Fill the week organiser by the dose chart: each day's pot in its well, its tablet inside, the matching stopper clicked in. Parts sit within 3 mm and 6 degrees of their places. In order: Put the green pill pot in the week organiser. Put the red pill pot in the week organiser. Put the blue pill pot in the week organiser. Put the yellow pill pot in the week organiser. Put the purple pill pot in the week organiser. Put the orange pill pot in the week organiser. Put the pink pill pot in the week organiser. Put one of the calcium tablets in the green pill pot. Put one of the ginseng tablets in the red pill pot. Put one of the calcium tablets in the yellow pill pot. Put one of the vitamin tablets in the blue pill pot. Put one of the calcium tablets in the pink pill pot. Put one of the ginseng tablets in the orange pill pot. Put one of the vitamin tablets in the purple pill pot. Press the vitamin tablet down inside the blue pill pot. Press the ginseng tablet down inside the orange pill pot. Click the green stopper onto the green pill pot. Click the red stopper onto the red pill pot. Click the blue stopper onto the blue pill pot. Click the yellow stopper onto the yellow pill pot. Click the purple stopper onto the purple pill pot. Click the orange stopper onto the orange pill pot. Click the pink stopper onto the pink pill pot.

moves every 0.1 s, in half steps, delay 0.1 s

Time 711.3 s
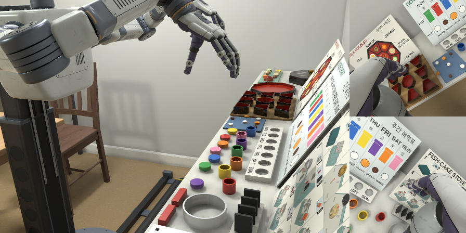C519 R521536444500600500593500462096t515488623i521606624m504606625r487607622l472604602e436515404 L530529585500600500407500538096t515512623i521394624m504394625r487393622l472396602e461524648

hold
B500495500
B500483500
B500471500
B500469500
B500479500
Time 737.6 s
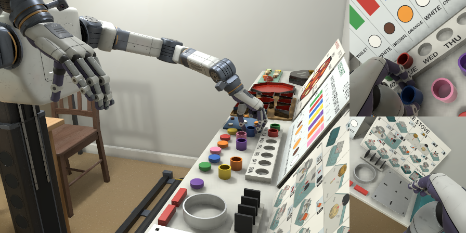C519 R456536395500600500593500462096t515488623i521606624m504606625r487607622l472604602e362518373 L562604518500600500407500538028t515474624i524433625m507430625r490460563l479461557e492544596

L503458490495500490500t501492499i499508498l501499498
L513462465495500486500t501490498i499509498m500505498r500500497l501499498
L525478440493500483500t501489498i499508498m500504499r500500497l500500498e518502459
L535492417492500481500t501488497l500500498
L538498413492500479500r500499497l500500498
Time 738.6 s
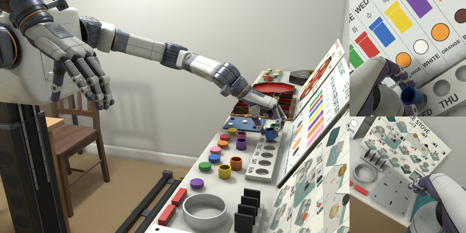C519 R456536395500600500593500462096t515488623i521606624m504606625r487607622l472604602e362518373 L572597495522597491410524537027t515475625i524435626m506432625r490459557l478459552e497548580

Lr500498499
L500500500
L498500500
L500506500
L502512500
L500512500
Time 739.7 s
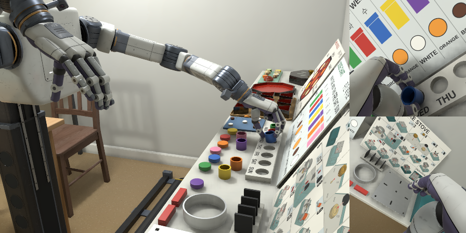C519 R456536395500600500593500462096t515488623i521606624m504606625r487607622l472604602e362518373 L572600496520598492410522537027t515475625i523435626m506432625r490457556l478458551e497549579

L508508497508500521500
L508508495508500521500
L506510497507500517500
L504506496505500510500
hold
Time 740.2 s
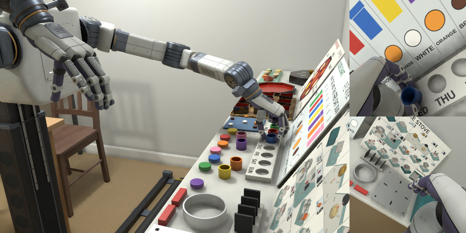C519 R456536395500600500593500462096t515488623i521606624m504606625r487607622l472604602e362518373 L573603495503600499408503538027t515475625i523435626m506432625r490457556l478458551e499546571

L500502500
hold
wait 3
L502502502t500488497
L502504502
hold
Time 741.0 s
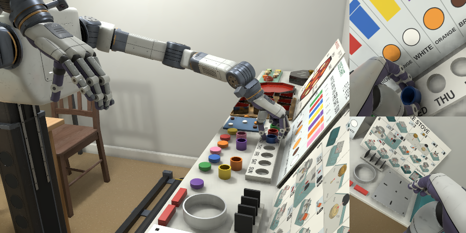C519 R456536395500600500593500462096t515488623i521606624m504606625r487607622l472604602e362518373 L573603495501600500407501538027t515475625i523435626m506432625r490457556l478458551e499546569

Lt501487497m500504498
Lt502486496i499509497m500505498
Lt501488497i499507498m500504498
Lt500496499i500502499m500501500
Lt500501500i500499500m500499500
Lt500503500i500497500m500497500
Lt500503500i500497500m500497500
hold
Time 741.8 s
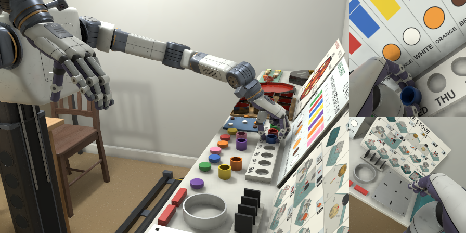C519 R456536395500600500593500462096t515488623i521606624m504606625r487607622l472604602e362518373 L573604495501600500407501538031t514477624i524433625m506430625r490457556l478458551e499546569

L500496500t500506500i500493500m500496500r500501501l500501501
L496478496r500501502
L491458489t501504500r500502506l501502505e508476505
L471462469t501500500m500499501r500501504l501501504
L448480447500500502500r500501507
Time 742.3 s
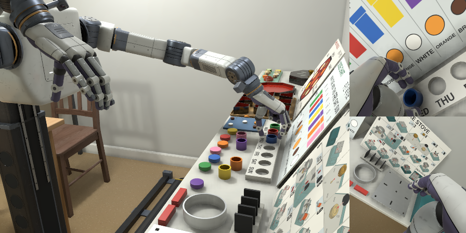C519 R456536395500600500593500462096t515488623i521606624m504606625r487607622l472604602e362519373 L572598493501600500407501538042t515483624i524425625m506426625r490459560l478460554e500544570

L430494428l501501503
L424498421r500501504
L419500417r500500502l500501503
L421500417r500500501e498504452
L421500419e497504446
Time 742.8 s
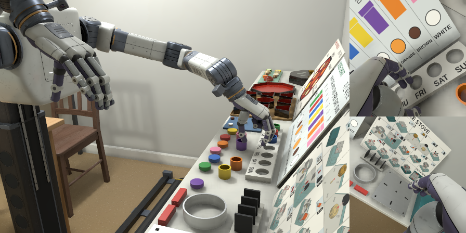C519 R456536395500600500593500462096t515488623i521606624m504606625r487607622l472604602e363519373 L553597474500600500407500538041t515482624i524425625m507425626r490460566l479461558e500545563

L421500419e495504441
L419502419
L426500423
L441500439
L461504461
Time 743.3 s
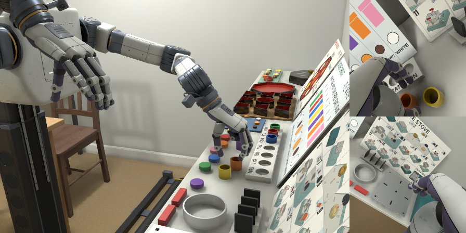C519 R456536395500600500593500462096t515488623i521606624m504606625r487607622l472604602e363519373 L532597451500600500407500538041t515482624i524425625m507425626r490460566l478461559e498547544

L481504482
L494502496
hold
hold
hold
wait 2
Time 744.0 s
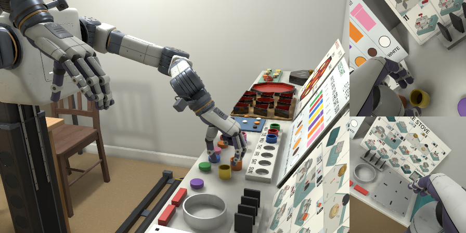C519 R456536395500600500593500462096t515488623i521606624m504606625r487607622l472604602e363519373 L529597449500600500407500538041t515482624i524425625m507425626r490460566l478461559e497547542

L500498500
hold
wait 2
L500514498
L500528500
L500534500
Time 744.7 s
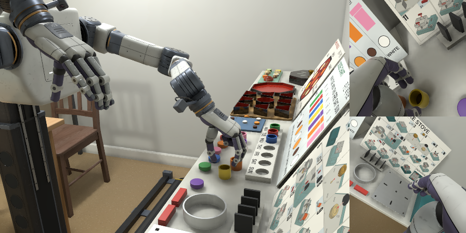C519 R456536395500600500593500462096t515488623i521606624m504606625r487607622l472604602e363519373 L529599449500600500407500538041t515482624i524425625m507425626r490460566l478461559e497548542

L500528500m500501500e496508500
L498520500t500495500i500502500m500503499e498502500
L500510500t500497500i500503500m500503500
Lt500494499m500503499
L500502500t500501500i499500500m499500500
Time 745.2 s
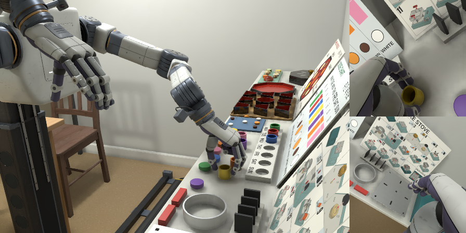C519 R456536395500600500593500462096t515488623i521606624m504606625r487607622l472604602e362518373 L529604449500600500407500538036t515478624i524427625m506428625r490460566l478461559e496550542

Lt500495499i500502499m500502499r500500499l500499500
L500500500t500498500i500505500m500504500r500500501l500500501
Lt500497500i500504500
Lt500501501i500503501m500500501r500500501
Lt500502500i500504500m500498500
Lt500502500i500505500
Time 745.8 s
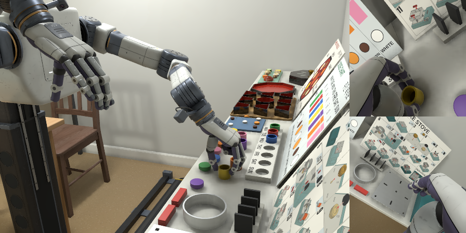C519 R456536395500600500593500462096t515488623i521606624m504606625r487607622l472604602e362518373 L529604449500600500407500538030t515476624i524432626m506431625r490460567l478461560e496550542

Lt500499500i500501500m500501500
Lt501492499i500502499m500504499r500500498l501499499
L500496500t501489498m500505499r500500497l501499497
L500476500498500498500t500491498i499503499
L502452504496500496500i499505499m500504499r500500497l501500497
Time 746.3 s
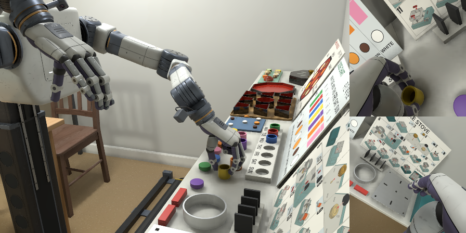C519 R456536395500600500593500462096t515488623i521606624m504606625r487607622l472604602e362518373 L529602449500600499407501538028t515475624i524433625m506431625r490460564l479460557e496549542

L515446515497500494500t500491499i499506499m500505499r500500497l501500498
L532452529499500492500t501490498i499507498r500500497l500500498
L554472549497500490500t501489498r500500497l500500498
L569492564495500490500t501488497i499507498m500506498r500500497l500500498e513492563
L576502571495500490500t501487497l500499498e510492567
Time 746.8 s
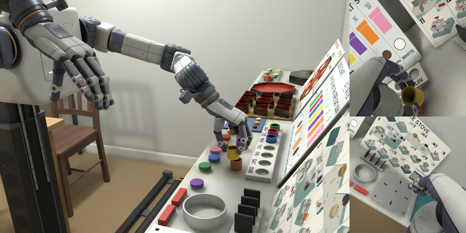C519 R456536395500600500593500462096t515488623i521606624m504606625r487607622l472604602e362518373 L538593456508600497408508538027t515475624i524434625m506432625r490460560l479460555e499546549

L578500573495500490500t501488497r500499497l500499498
L576500571497500490500l500499498
L576500571495500490500
L573502566495500490500r499499499l500499499
L567506564497498490500e498496544
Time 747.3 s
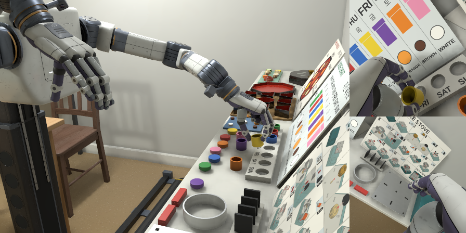C519 R456536395500600500593500462096t515488623i521606624m504606625r487607622l472604602e362518373 L558593475517598492409518537027t515475624i524434625m507432625r490459557l479459552e500545565

L546518544497500492500t502487497r499499499l500499499
L528530524497500494500t502488498i499506499r500499499
L511526509t502487497i499507499
Lt501488497r500499499
hold
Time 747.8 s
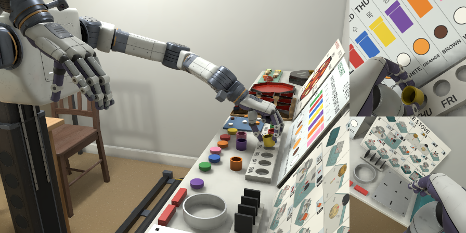C519 R456536395500600500593500462096t515488623i521606624m504606625r487607622l472604602e362519373 L567598483522597490410524537027t516475624i524434626m507432625r490458556l478458551e499547572

Li499507498r500499500
hold
L500504500
L500510500500500502500
L500510500
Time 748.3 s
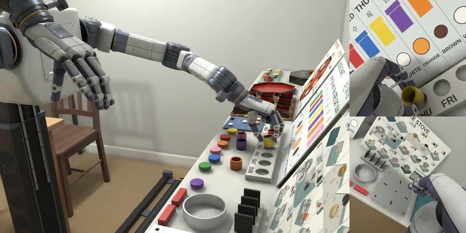C519 R456536395500600500593500462096t515488623i521606624m504606625r487607622l472604602e363519373 L567598483522597490410524537027t515475624i524434625m507433625r490457556l478458551e499547572

L500508500
L498506500502500504500
L500506500503500508500
L504506498505500512500
L506508497508500519500
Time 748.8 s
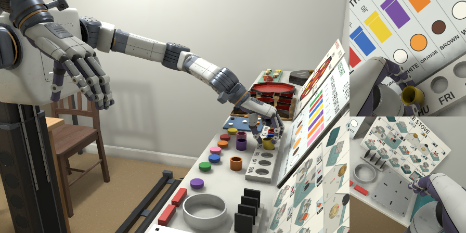C519 R456536395500600500593500462096t515488623i521606624m504606625r487607622l472604602e363519373 L567600484517598492409519537027t515475624i524434625m507433625r490457556l478458551e499547571

L508508497510500523500
L508508497508500521500
L506508497507500517500
L504508496505500510500
hold
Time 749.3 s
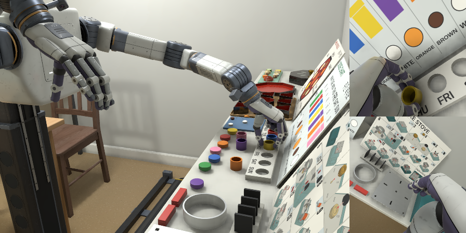C519 R456536395500600500593500462096t515488623i521606624m504606625r487607622l472604602e363519373 L568603483500600499407501538027t515475624i524434625m507433625r490457556l478458551e500544563

L500502500
L500500502500500500500
hold
Lt501491498i499505499m500504499
Lt500497500i500502500m500501500
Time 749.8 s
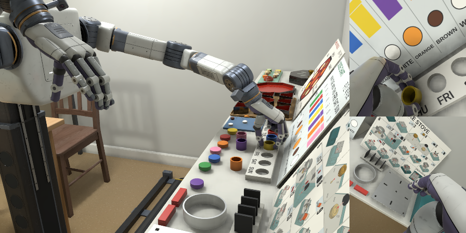C519 R456536395500600500593500462096t515488623i521606624m504606625r487607622l472604602e363519373 L568603483499600499407499538027t515475624i524434625m507433625r490457556l478458551e500544561

Lt500501500i500499500m500499500
L500502500t500503500i500497500m500497500
Lt500503500i500497500m500497500
hold
Lt500501500i500497500r500501502l500501501
